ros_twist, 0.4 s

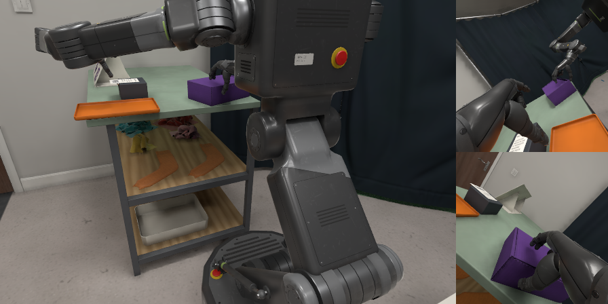R 443 51 903, 48 13 -87, 84 22 50, 76, tips 15 1 124, 24 92 125, 6 92 125, -10 40 66, -21 39 60. L 485 414 994, 14 -65 -74, -16 73 -67, 72, tips 15 12 123, 15 -105 124, 6 -44 75, -10 -40 66, -21 -39 59. Base. Camera -611 444 1148, 83 -35 -44, -38 -93 2

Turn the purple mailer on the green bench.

right_twist: {linear: {x: 0.060, y: 0.068, z: -0.005}, angular: {x: -0.01, y: 0.00, z: -0.06}}
right_gripper: {position: 0.077}
right_thumb: {thumb_x: 0.000, thumb_y: 0.000, thumb_z: 0.000}
right_index: {index_x: 0.000, index_y: 0.000, index_z: 0.000}
right_middle: {middle_x: 0.000, middle_y: 0.000, middle_z: 0.000}
right_ring: {ring_x: 0.000, ring_y: 0.000, ring_z: 0.000}
right_little: {little_x: 0.000, little_y: 0.000, little_z: 0.000}
left_twist: {linear: {x: 0.000, y: 0.000, z: 0.000}, angular: {x: 0.00, y: 0.00, z: 0.00}}
left_gripper: {position: 0.071}
left_thumb: {thumb_x: 0.000, thumb_y: 0.000, thumb_z: 0.000}
left_index: {index_x: 0.000, index_y: 0.000, index_z: 0.000}
left_middle: {middle_x: 0.000, middle_y: 0.000, middle_z: 0.000}
left_ring: {ring_x: 0.000, ring_y: 0.000, ring_z: 0.000}
left_little: {little_x: 0.000, little_y: 0.000, little_z: 0.000}
cmd_vel: {linear: {x: 0.000, y: 0.000}, angular: {z: 0.000}}
